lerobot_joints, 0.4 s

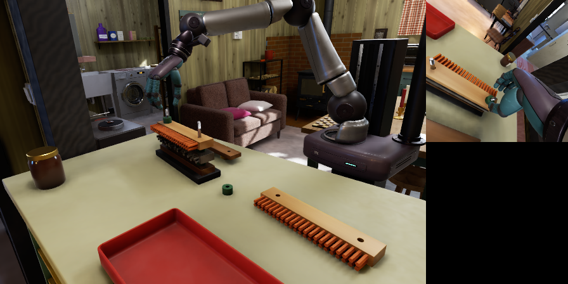R joints 66 30 47 76 -5 50 -28, 570 -268 1125, 0 0 -100, 100 0 0, 37, tips 15 21 124, 21 73 126, 4 73 125, -13 74 121, -28 75 109. Torso joints 655. Base. Camera 916 449 1294, -54 -77 -35, -81 59 -4
{"j1.pos": 66.1, "j2.pos": 29.9, "j3.pos": 46.8, "j4.pos": 75.6, "j5.pos": -4.8, "j6.pos": 49.5, "j7.pos": -28.0, "grip.pos": 39, "thumb_x.pos": 14.9, "thumb_y.pos": 20.9, "thumb_z.pos": 124.1, "index_x.pos": 20.6, "index_y.pos": 73.1, "index_z.pos": 125.5, "middle_x.pos": 3.8, "middle_y.pos": 72.7, "middle_z.pos": 124.9, "ring_x.pos": -12.8, "ring_y.pos": 73.6, "ring_z.pos": 121.4, "little_x.pos": -27.8, "little_y.pos": 75.4, "little_z.pos": 109.1, "t1.pos": 654.8, "forward.pos": 0.0, "left.pos": 0.0, "turn_left.pos": 0.0}

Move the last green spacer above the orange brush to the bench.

{"j1.pos": 67.0, "j2.pos": 32.8, "j3.pos": 46.3, "j4.pos": 79.0, "j5.pos": -6.0, "j6.pos": 44.2, "j7.pos": -29.5, "grip.pos": 39, "thumb_x.pos": 15.1, "thumb_y.pos": 21.0, "thumb_z.pos": 124.1, "index_x.pos": 20.6, "index_y.pos": 73.1, "index_z.pos": 125.6, "middle_x.pos": 3.8, "middle_y.pos": 72.8, "middle_z.pos": 124.9, "ring_x.pos": -12.7, "ring_y.pos": 73.2, "ring_z.pos": 121.3, "little_x.pos": -27.7, "little_y.pos": 74.8, "little_z.pos": 109.1, "t1.pos": 654.4, "forward.pos": 0.1, "left.pos": 0.0, "turn_left.pos": 0.0}
